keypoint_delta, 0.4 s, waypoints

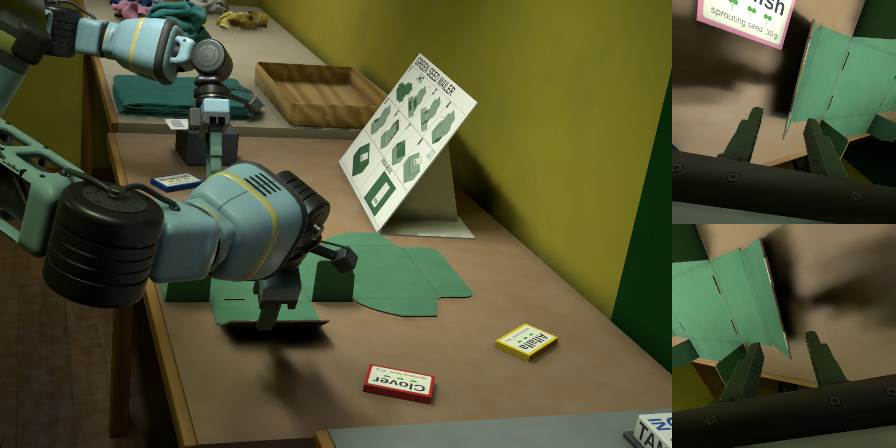R -30 584 1201, -12 86 49, 20 51 -84, 46. L -159 579 1732, 14 86 -49, 19 -51 -84, 46. Base. Camera 660, 4 36 93, 99 -12 0

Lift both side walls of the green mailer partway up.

R499505503 L501505497499501502499500502 B500500500
